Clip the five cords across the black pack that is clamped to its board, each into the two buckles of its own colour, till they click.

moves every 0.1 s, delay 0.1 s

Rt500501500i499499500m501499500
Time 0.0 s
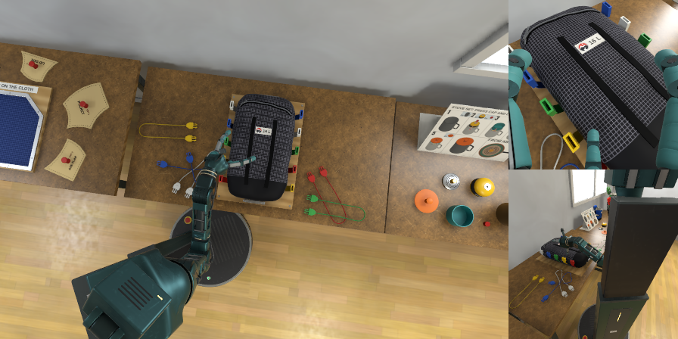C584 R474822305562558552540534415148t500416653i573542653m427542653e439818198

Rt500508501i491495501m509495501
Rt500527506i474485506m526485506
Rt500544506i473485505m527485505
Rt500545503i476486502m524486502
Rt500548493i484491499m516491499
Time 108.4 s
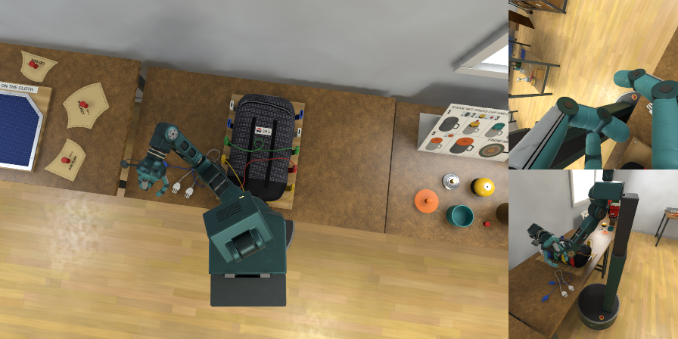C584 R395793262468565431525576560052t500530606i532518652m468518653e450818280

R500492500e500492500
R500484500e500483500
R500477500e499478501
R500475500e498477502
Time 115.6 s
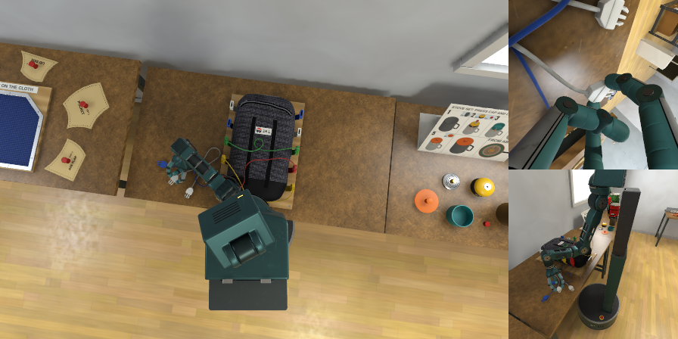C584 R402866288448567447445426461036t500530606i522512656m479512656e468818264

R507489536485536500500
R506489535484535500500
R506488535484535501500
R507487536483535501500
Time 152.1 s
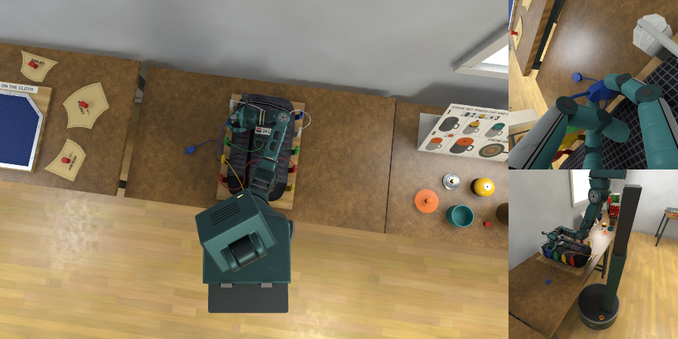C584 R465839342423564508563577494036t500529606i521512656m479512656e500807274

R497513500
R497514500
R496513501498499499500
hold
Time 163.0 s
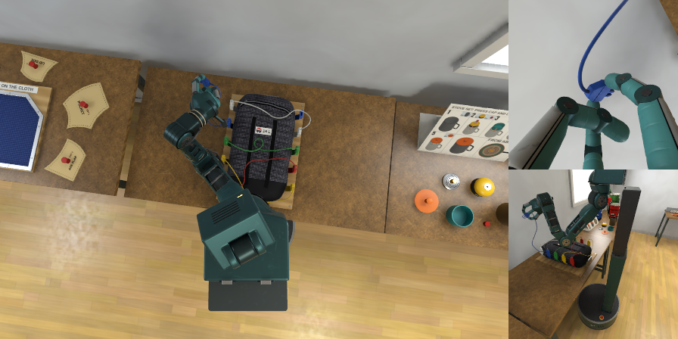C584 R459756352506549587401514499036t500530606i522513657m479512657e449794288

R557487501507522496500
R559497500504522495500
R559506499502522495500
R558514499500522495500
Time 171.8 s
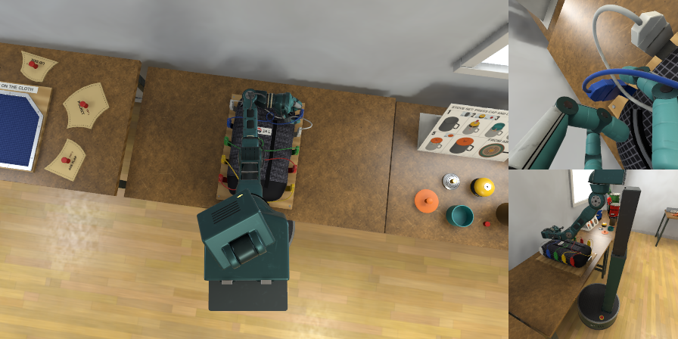C584 R544839353577564492437577506057t500529607i535520655m465520655e489802294

hold
hold
R492496504i500500499m500500499
R483492509500499500500
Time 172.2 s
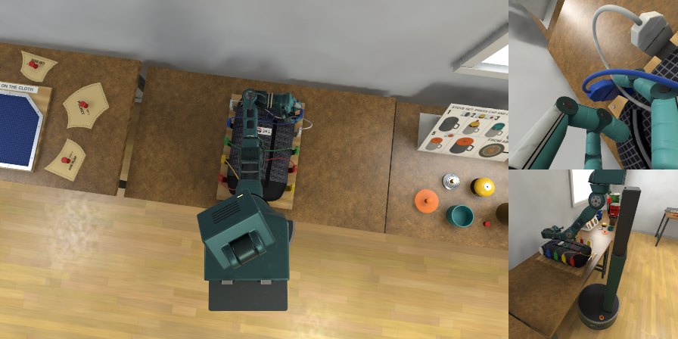C584 R542839353577564492437577506052t500530606i532518653m468518653e488802295

R475487514500498500500
R470483517500498500500
R474479515500498500500
R481475511
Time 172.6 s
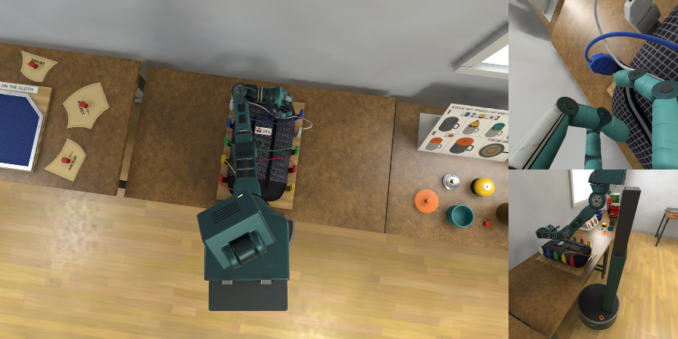C584 R531832360577564494437577504052t500529606i532518653m468518652e483797299

R488476507
R493480504
R497489502
hold
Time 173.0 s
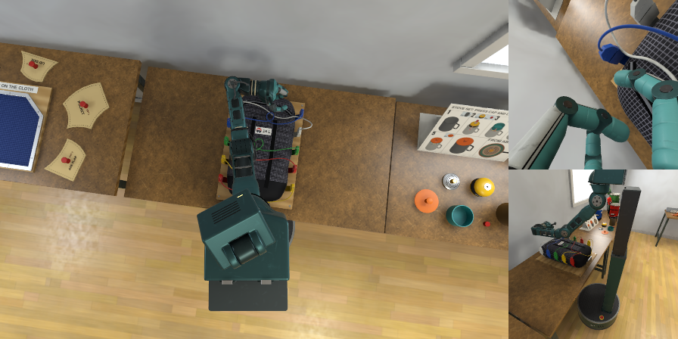C584 R527824362577564495436577504052t500530606i532518653m468518652e481796301

R500500500
hold
R500498500t500488519i490494500m510494500
R498489500t500452543i495497500m505497500
R494478500t500443541i501500500m499501500
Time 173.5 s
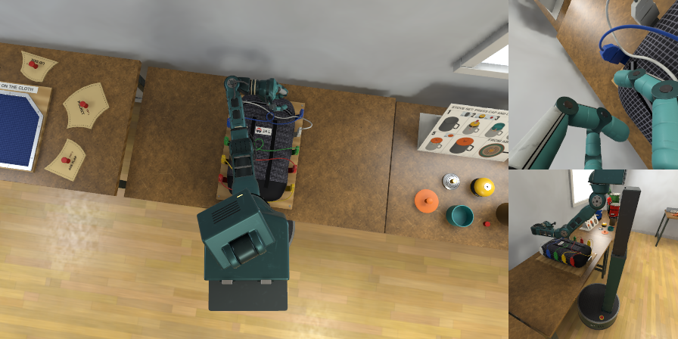C584 R527823362577564494436577504043t500524616i528516653m472516653e481796301

R491467501500499500500t500442527i510506500m490506500
R489459501t500460508i514508500m486508500
R488457500t500471502i516509500m484509500
R489461500t500478500i516510500m484509500
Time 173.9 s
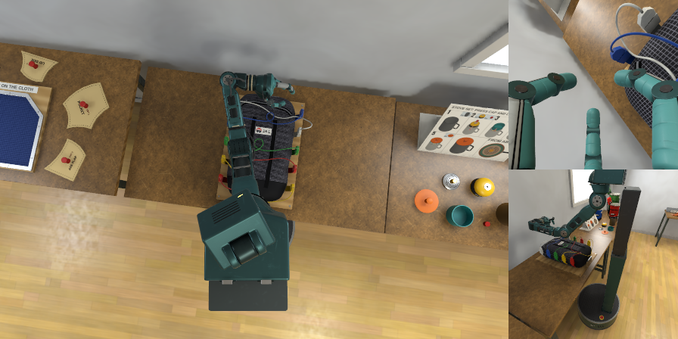C584 R523807362577564495436577504067t500459653i537521653m463521653e478794302

R492468501t500481500i517510500m483510500
R494477501t500482500i517510500m483510500
R497488500t500482500i517510500m483510500
Rt500483500i516509499m484509499
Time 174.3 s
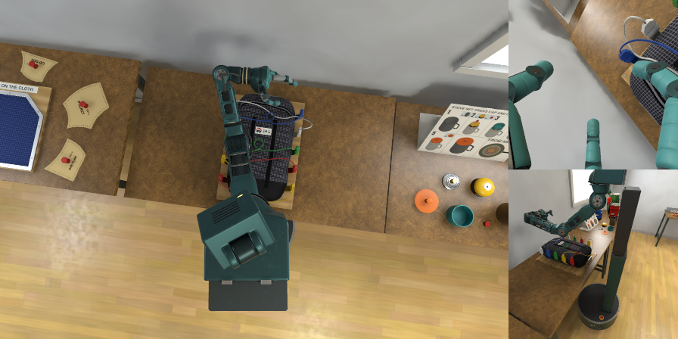C584 R519795363577564495436577504114t500434653i557533653m443533653e476791304

Rt500488500i514508499m486508499
R500500500t500490499
Rt500494500
hold
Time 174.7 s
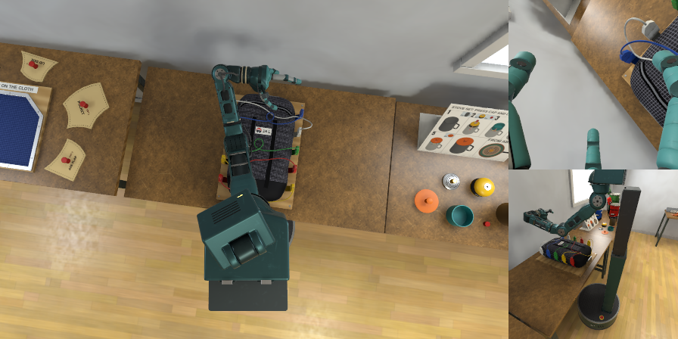C584 R519795362577564495436577504148t500418652i573542652m427542652e476791304

hold
hold
hold
hold
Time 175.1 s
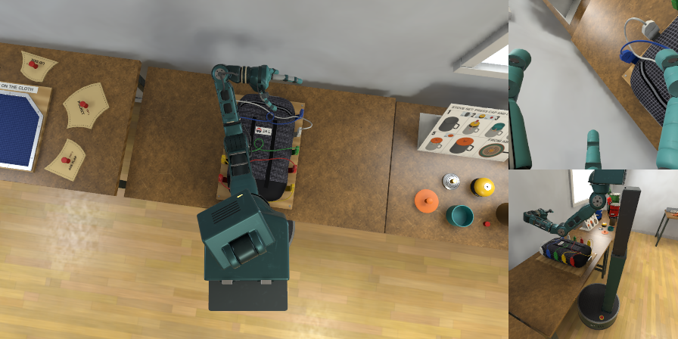C584 R519795362577564495436577504148t500415653i573542652m427542652e476791304

hold
hold
hold
hold
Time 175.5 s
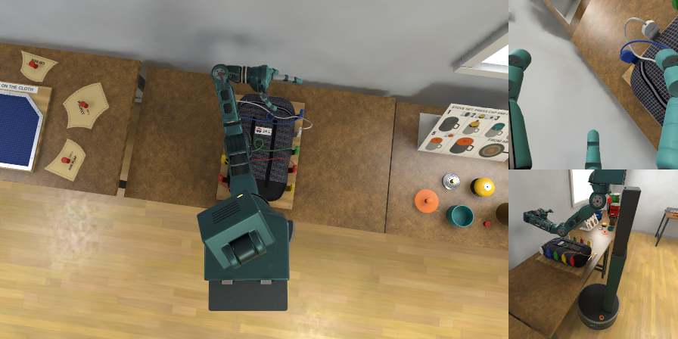C584 R519795362577564495436577504148t500415653i573542652m427542652e476791304

hold
hold
hold
hold
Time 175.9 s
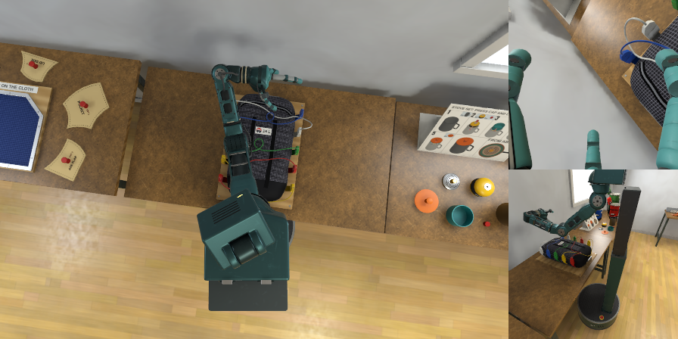C584 R519795362577564495436577504148t500415653i573542652m427542652e476791304

done
